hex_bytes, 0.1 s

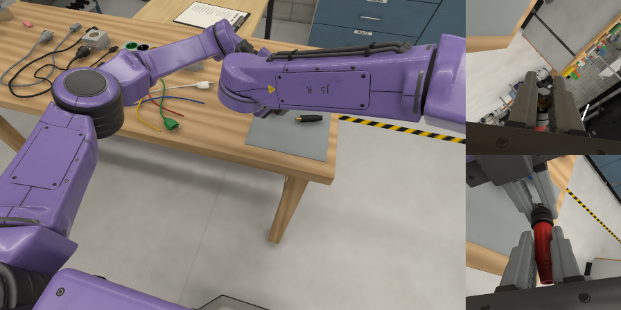R 119 391 437, 48 66 58, 67 -70 24, 21. L 140 428 488, 80 45 -40, 57 -76 30, 18. Camera 576, 0 81 58, 100 0 0

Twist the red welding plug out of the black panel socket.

7FF7F98027B480076BFFF800800800800800800FF0
